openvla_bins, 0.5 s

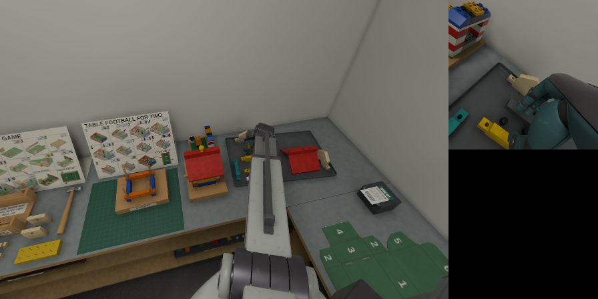R 137 -15 1112, -1 69 72, -15 -72 68, 32, tips 15 24 122, 23 71 123, 6 71 123, -8 31 78, -18 32 70. Base. Head -36 46. Camera 912, 0 -69 -72

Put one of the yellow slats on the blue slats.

138 146 151 128 129 129 87 128 128 128 128 128 128 128 128 128 128 128 128 128 128 128 128 128 128 128 128
